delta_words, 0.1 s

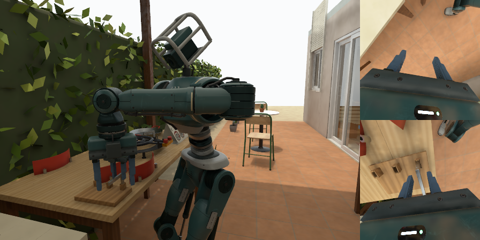R -274 379 882, 0 100 1, 95 0 -31, 36. L -171 240 520, 0 100 0, 95 0 31, 70. Base. Camera 471, 0 16 99, 100 3 0

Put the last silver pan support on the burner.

R left 1 close 36 L right 0 B500500500
